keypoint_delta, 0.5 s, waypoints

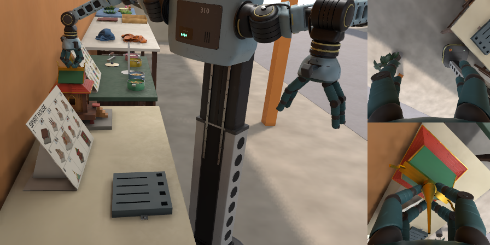R -514 456 1656, 0 100 0, 69 0 72, 21, tips 15 -18 130, 19 19 131, -19 4 126, -19 -6 127. L 313 283 746, 0 100 0, -75 0 66, 112, tips 19 66 131, 19 -66 131, -19 -66 131, -19 66 131. Base. Camera 1500, 2 40 92, 100 -6 0

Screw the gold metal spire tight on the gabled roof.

R500501500493499492509499505t504494501i500505500m500518505r500484505 L500500500 B500500500
